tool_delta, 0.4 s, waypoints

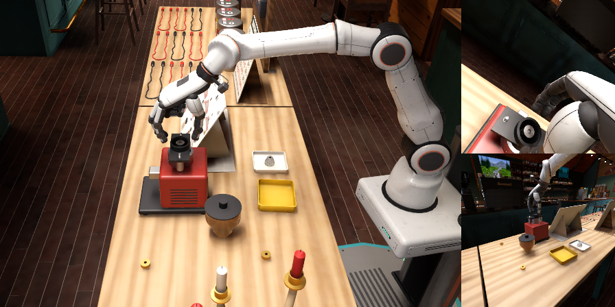R -120 754 1096, 0 100 -1, -100 0 -5, 68, tips 21 22 177, 34 111 178, 9 111 178, -14 57 94, -30 55 85. Base. Camera 1780, 2 60 80, 100 -4 0

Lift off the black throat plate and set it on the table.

R500500521499499500501t500500500m500501501r500500499l500500500 B500500500
